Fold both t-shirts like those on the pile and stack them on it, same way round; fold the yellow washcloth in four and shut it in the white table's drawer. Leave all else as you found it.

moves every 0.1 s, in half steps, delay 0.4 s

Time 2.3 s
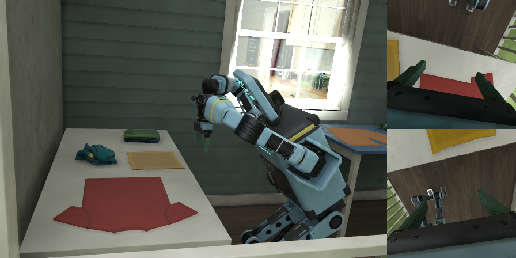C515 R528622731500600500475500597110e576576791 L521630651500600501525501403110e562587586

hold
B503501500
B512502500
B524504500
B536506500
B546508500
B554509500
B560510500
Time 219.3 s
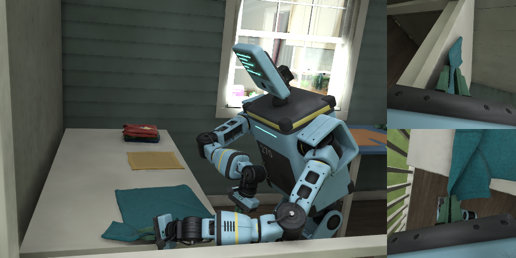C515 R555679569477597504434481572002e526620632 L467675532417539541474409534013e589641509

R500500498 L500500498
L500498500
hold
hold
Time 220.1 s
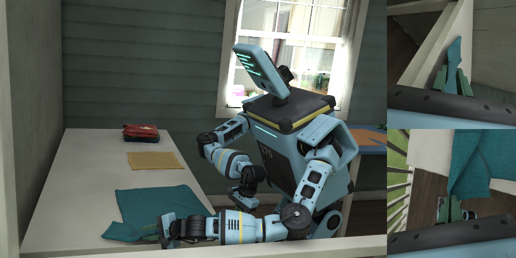C515 R555679569477597504434481572002e526620632 L470673531417539541474410534022e592640506

L502492498477500481500
L504486500477502479500
L504480500477506477500
L508478500477508475500
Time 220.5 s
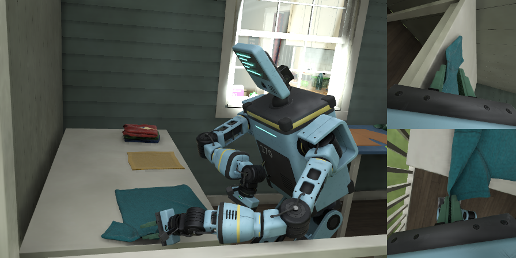C515 R555679569477597504434481572002e526620632 L469672531420548537469415542027e590635504

L510474499477508475500
L514470501478510473500
L518466505482514469500
L521466511484516467500e463448512
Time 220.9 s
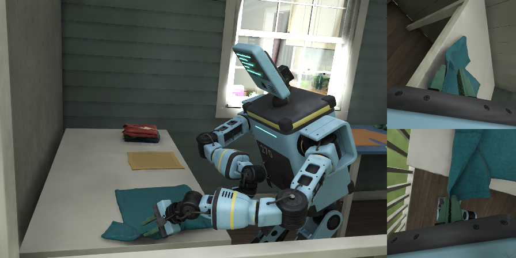C515 R555679569477597504434481572002e526620632 L470669531430565529458429557027e586626501

L525468517482518469503
L529474524484516473500
L532482532487512475500
L534488538487512477500
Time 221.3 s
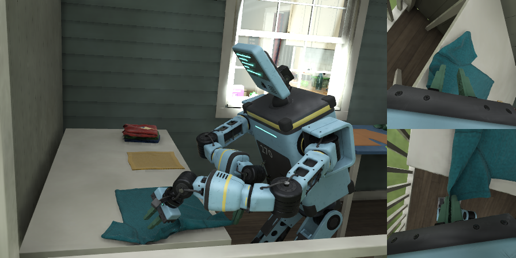C515 R555679569477597504434481572002e526620632 L474662531447582523451449571027e580617502

L539490544487512479500
L539492546487512479500
L539490544487512477500
L539490544487512477500
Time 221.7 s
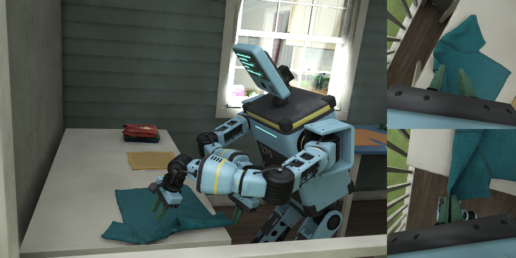C515 R555679569477597504434481572002e526620632 L480657537467593517451468581030e573608505

L539490544487512479503
L539490544487512479500e475478525
L536490540487510479500
L523494525491506486500
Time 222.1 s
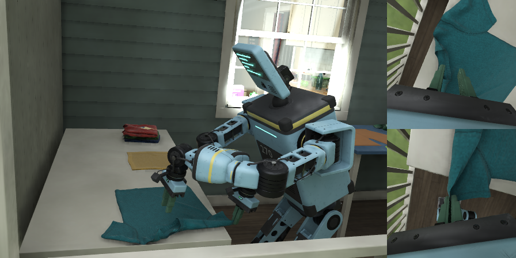C515 R555679569477597504434481572002e526620632 L489655546484598510455484588030e569605508

L509500510
hold
hold
hold
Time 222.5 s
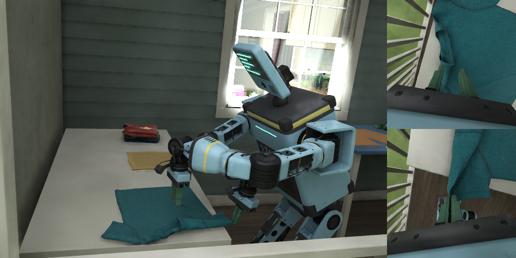C515 R555679569477597504434481572002e526620632 L497653555499600500461499592033e564601514

hold
L501522514500500500490
L500542528500500500481
L500552536
L500550536500500500493
